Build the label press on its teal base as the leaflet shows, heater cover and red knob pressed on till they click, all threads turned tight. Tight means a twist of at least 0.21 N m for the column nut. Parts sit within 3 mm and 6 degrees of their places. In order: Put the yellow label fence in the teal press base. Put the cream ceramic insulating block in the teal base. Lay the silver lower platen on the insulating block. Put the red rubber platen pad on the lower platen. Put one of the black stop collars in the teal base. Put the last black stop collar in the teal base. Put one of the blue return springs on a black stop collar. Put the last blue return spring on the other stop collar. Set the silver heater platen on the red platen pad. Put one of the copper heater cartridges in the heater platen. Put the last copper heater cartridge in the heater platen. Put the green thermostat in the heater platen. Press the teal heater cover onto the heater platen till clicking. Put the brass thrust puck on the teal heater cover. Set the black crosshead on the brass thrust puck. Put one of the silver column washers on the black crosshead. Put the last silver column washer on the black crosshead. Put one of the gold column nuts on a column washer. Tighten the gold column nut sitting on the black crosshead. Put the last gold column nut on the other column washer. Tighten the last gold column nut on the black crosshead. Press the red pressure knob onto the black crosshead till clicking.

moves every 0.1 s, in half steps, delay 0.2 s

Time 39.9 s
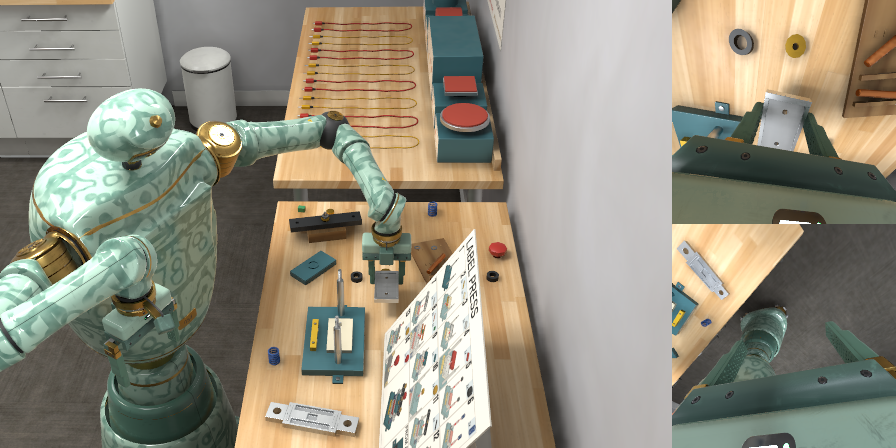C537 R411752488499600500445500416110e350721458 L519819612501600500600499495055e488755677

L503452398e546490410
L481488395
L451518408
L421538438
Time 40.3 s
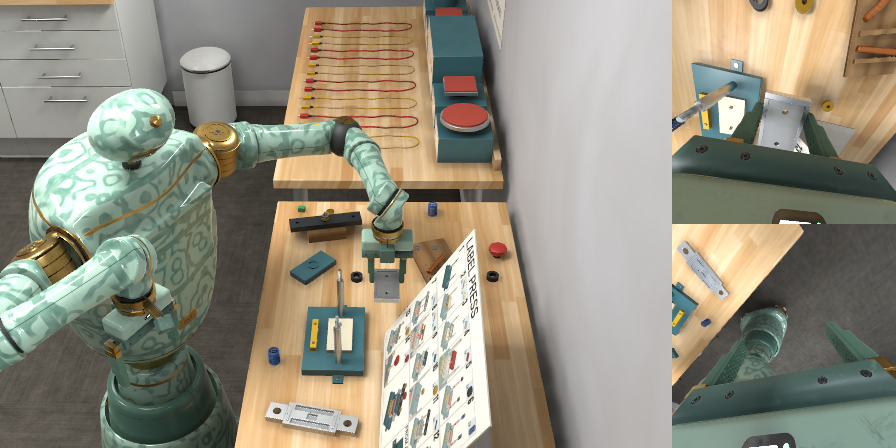C537 R411752488499600500445500416110e350721458 L518806592500600501600500496055e496751664

L403548467497498500500
L403550488
L418544499
L448538501
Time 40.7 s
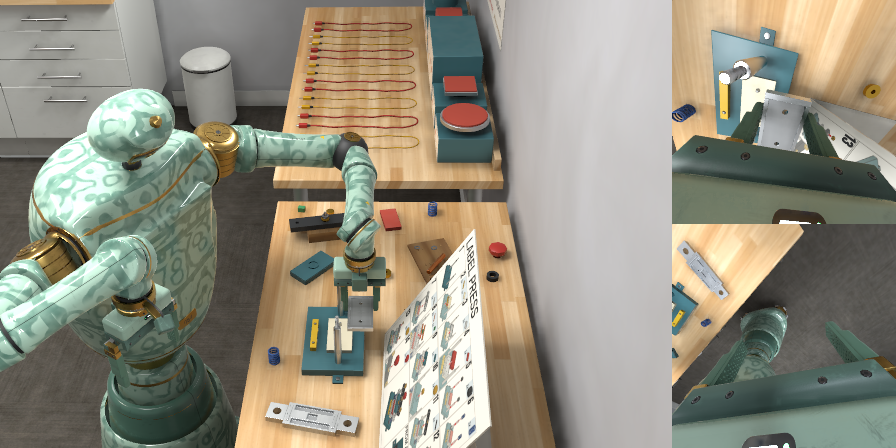C537 R411752488499600500445500416110e350721458 L501815580501600500600499497055e498755653

L477530501
L493516502
hold
hold
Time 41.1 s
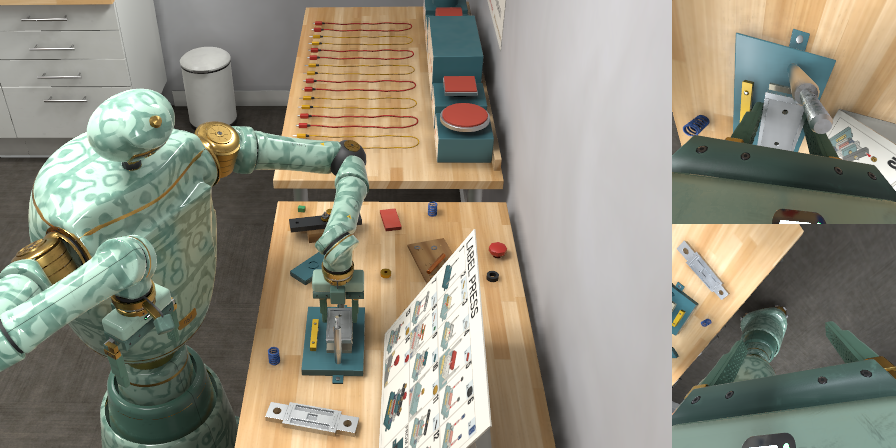C537 R411752488499600500445500416110e350721458 L491823581500600500600500497055e497760653

hold
L500502500
L500508500499502499500
L500512500
L500512500
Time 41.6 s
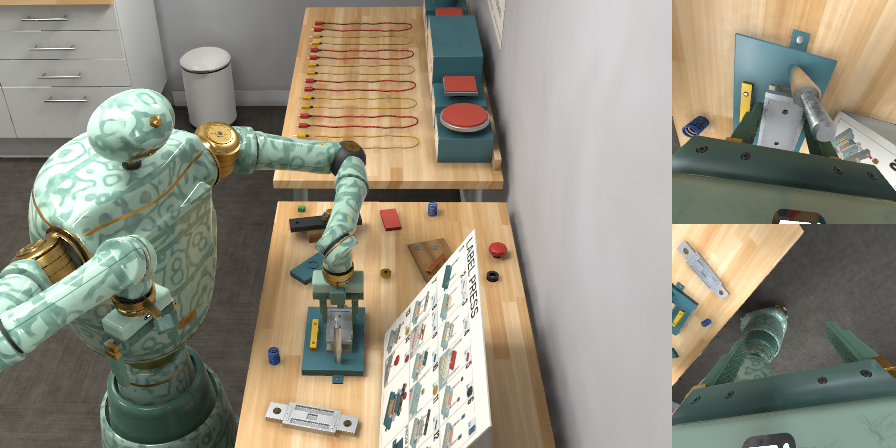C537 R411752488500600500445500416110e350721458 L491823581500600500600500497055e497761653

L499512501
L499512501
L500508500
hold
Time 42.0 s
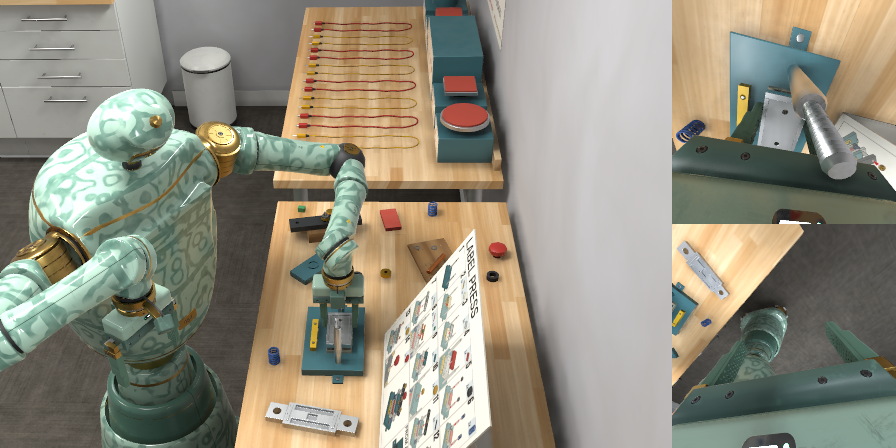C537 R411752488499600500445500416110e350721458 L491826581500600499600500496055e496763653

hold
hold
L499498501500500500518
hold
hold
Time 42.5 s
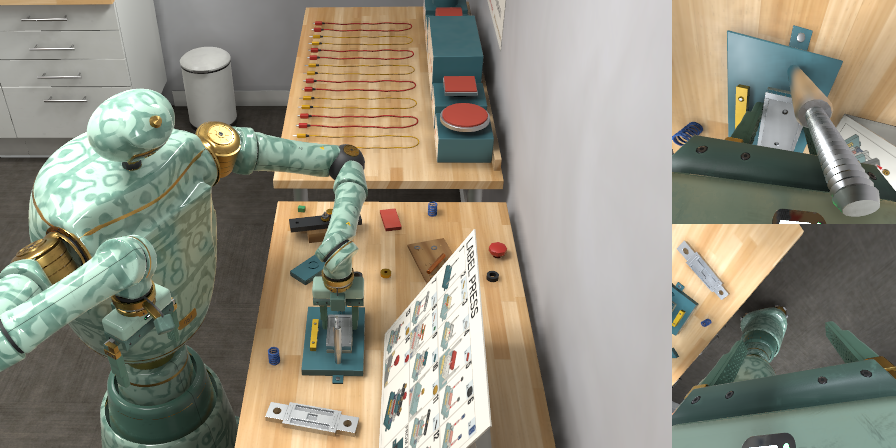C537 R411752488500600500445500416110e350721458 L491827581501600499600499496055e496763653

hold
L500490500
L500472500
L504452501500488500500
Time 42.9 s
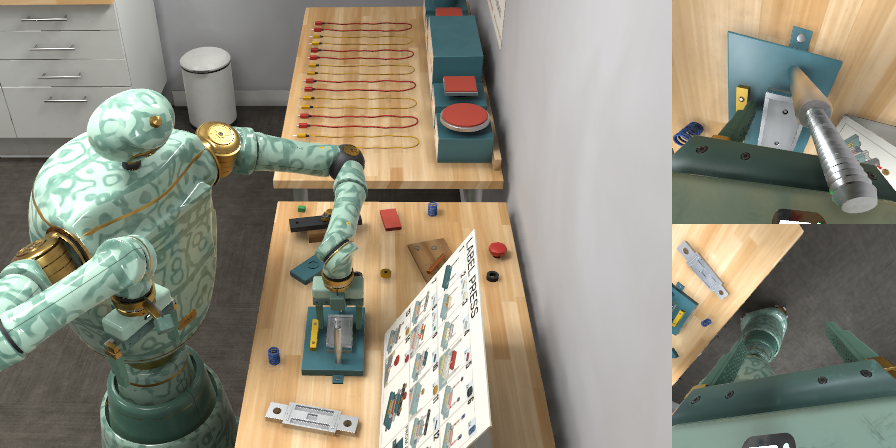C537 R411752488500600500445500416110e350721458 L491827581500600499600499496073e496763653

L509436505503470500500
L523426513503452500488
L541422523504440501500
L552428535504434504500
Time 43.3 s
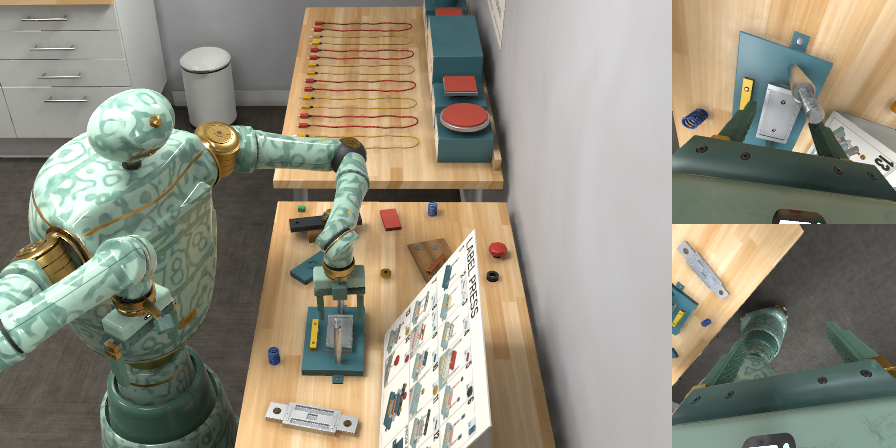C537 R411752488499600500445500416110e350721458 L492818581501600500600499507073e498758654

L556438548503430503500
L554450562503432503500
L551462572504434504500
L547470582504432504500
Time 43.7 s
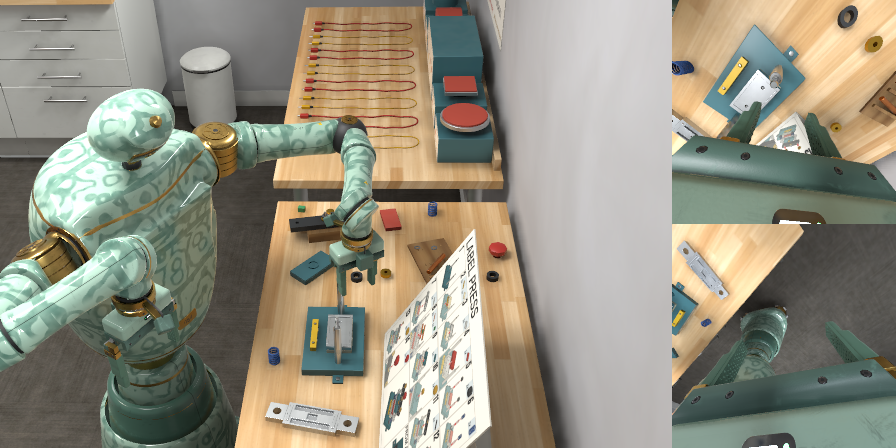C537 R411752488500600500445500416110e350721458 L503802588499600502585500553061e498746660

L537480587503432503500
L531488592502432504500
L526494593503434505500
L522498595502432504500
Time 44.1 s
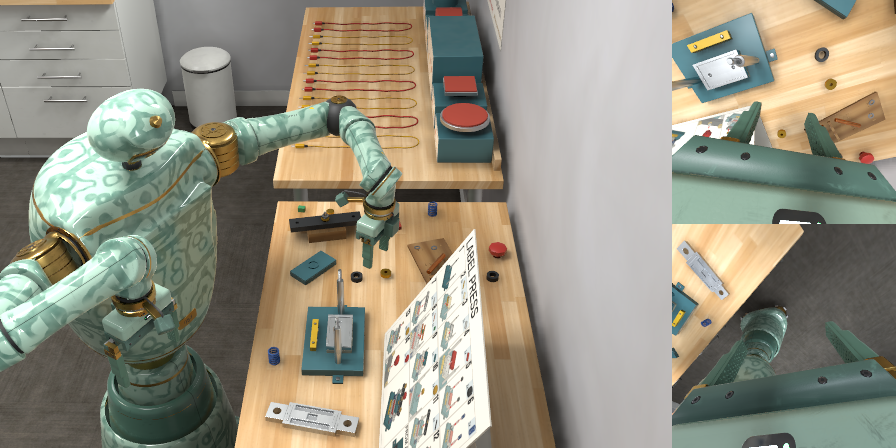C537 R411752488500600500445500416110e350721458 L514795606495600503547500588061e492741673

L518504594500434506500
L514508596500434506500
L512510594500432506500
L512512594499432504500
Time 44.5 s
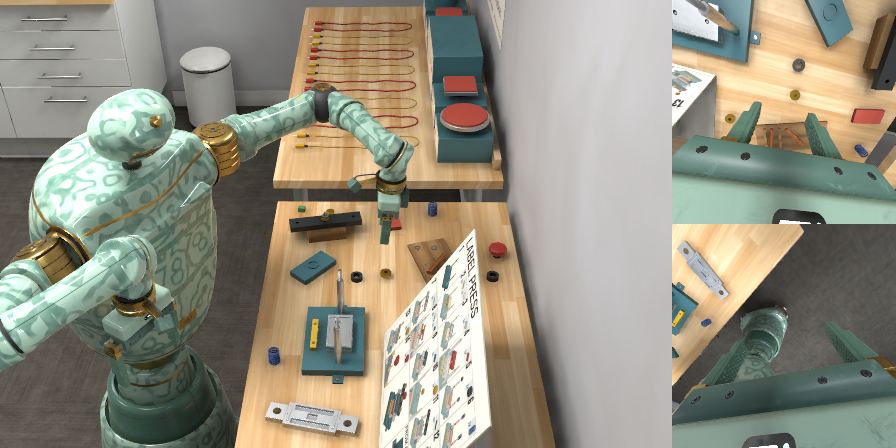C537 R411752488500600500445500416110e350721458 L519795627490599500497500600061e482740687

L511516593499434504500
L509520594499434504500
L509522592497434503500
L508526593497432503500
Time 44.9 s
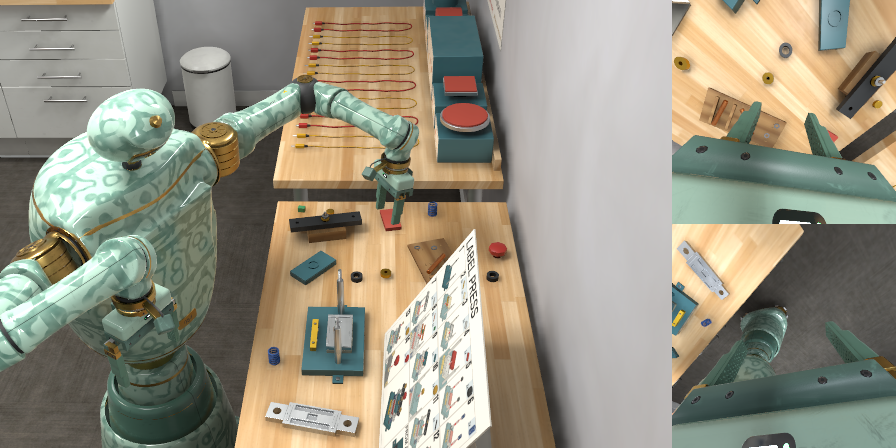C537 R411752488500600500445500416110e350721458 L522798648488599493447499585061e471740697

L508532590497432503500
L509540586497432503500
L510548582497434500500e474502514
L510556570497436500500e484508509
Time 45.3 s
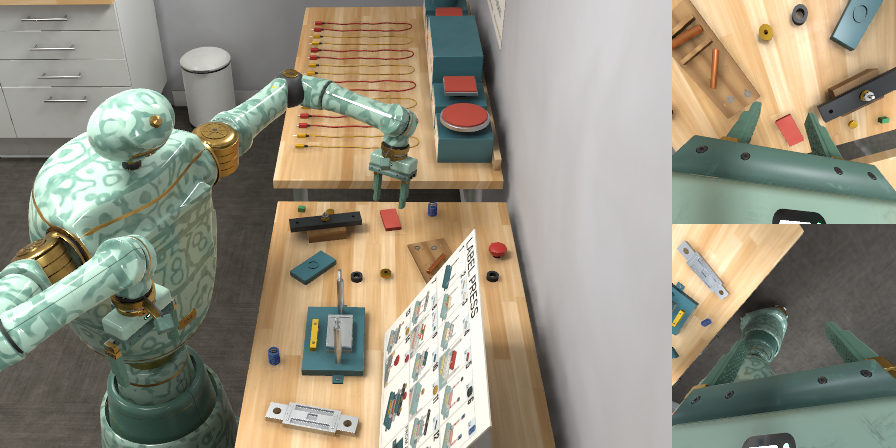C537 R411752488500600500445500416110e350721458 L524804669491599486412499547061e462739703

L508562551497442500500
L506556529499454499500
L502540513499470499500
L501522501499484499500
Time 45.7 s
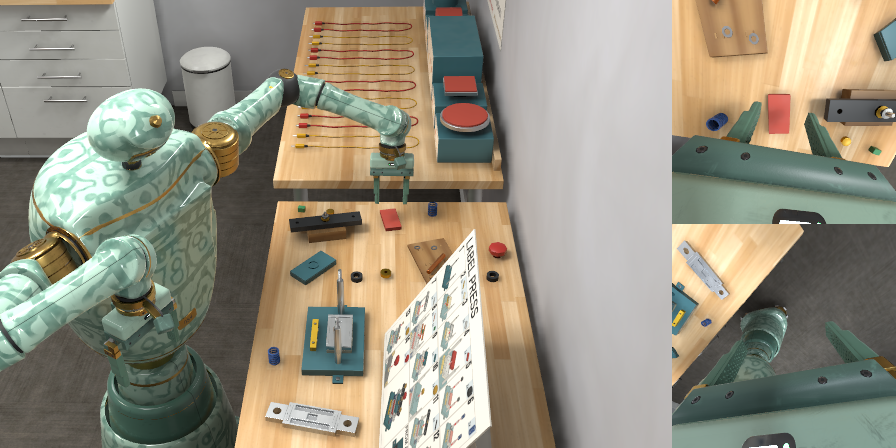C537 R411752488500600500445500416110e350721458 L526816684498598481400498500061e458740705

hold
L499502499
hold
hold
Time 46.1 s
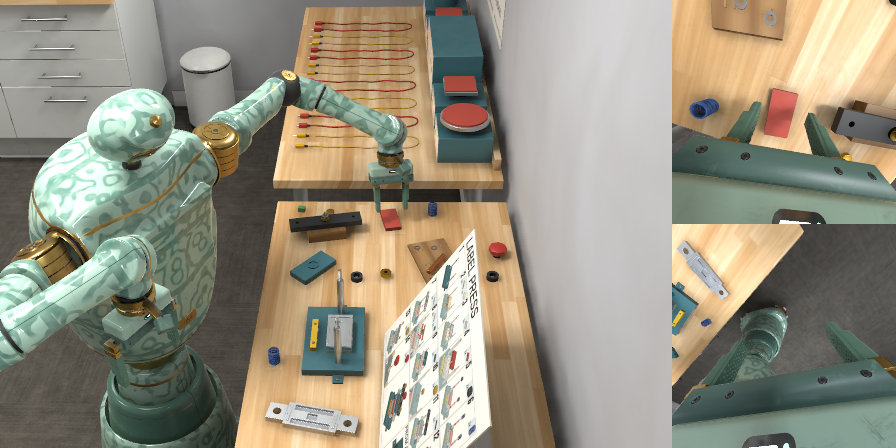C537 R411752488500600500445500416110e350721458 L527822686502598480401499485061e459740705

L500514500
L501530501501500499500
L500538503
L499540501
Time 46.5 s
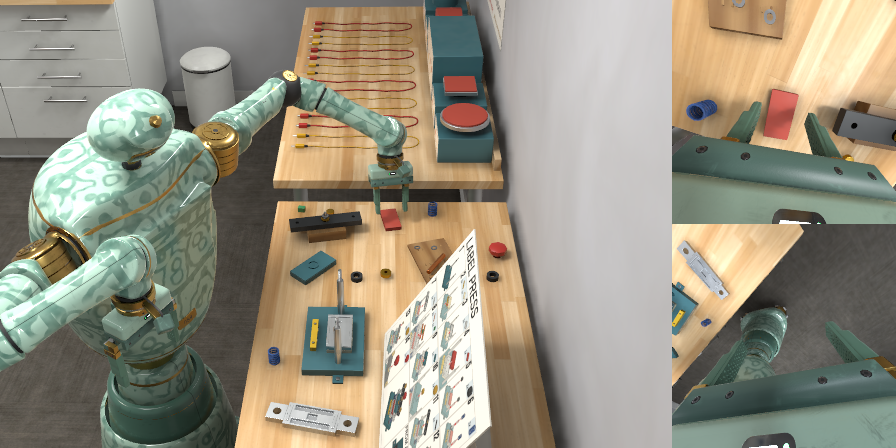C537 R411752488500600500445500416110e350721458 L527825686502598480401499485061e459740705

L499534501
L500522500
hold
L500502500501500501500
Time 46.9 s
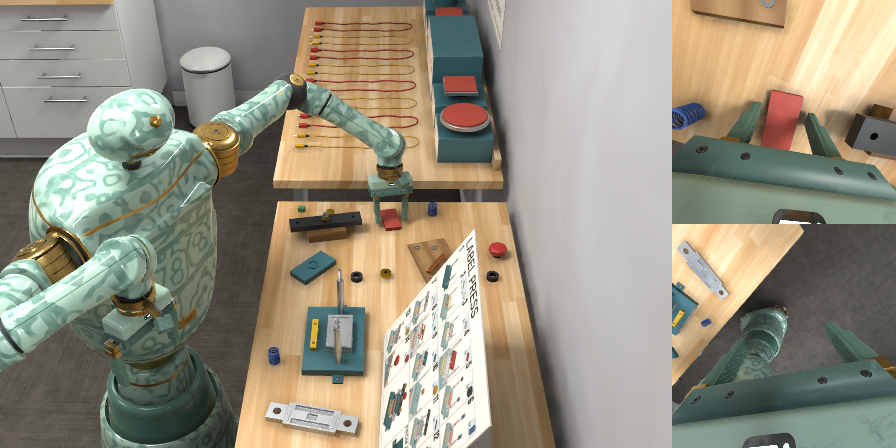C537 R411752488500600500445500416110e350721458 L527833686502598480401499486061e462741703

L500500500501500501460
L500498500500500500460
L499498501500500500460
L499500499500500500490
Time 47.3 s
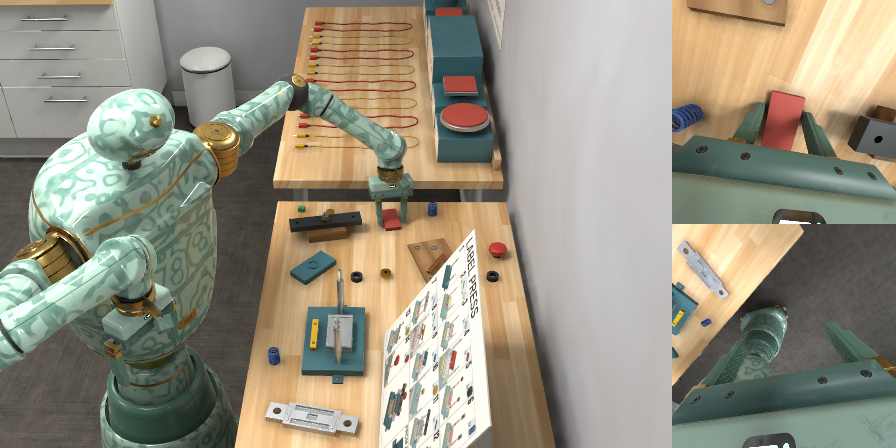C537 R411752488500600500445500416110e350721458 L527833686502598481401499485043e464742702

L499500499500500500490
L500498500500500500490
L499498501500500500490
hold
hold
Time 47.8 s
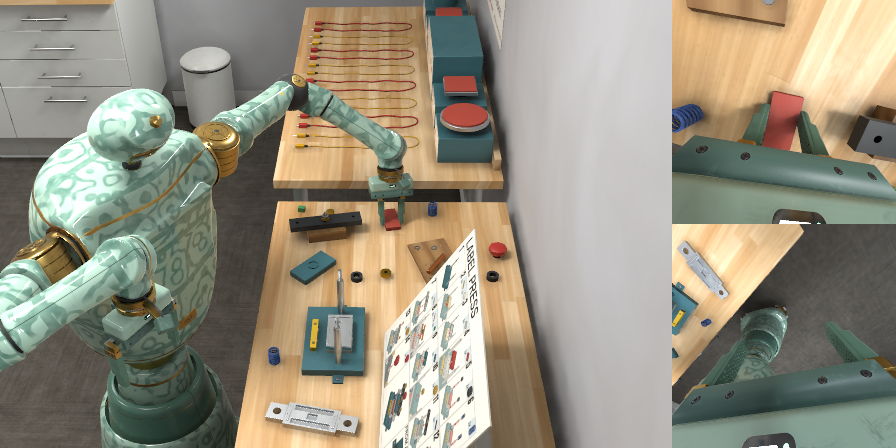C537 R411752488500600500445500416110e350721458 L527833686502598481401499485039e463742702

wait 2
L500480500
L500458497499504499500
L495440488499522499500
L490430475500544500500
L488430454500558500500e493502505
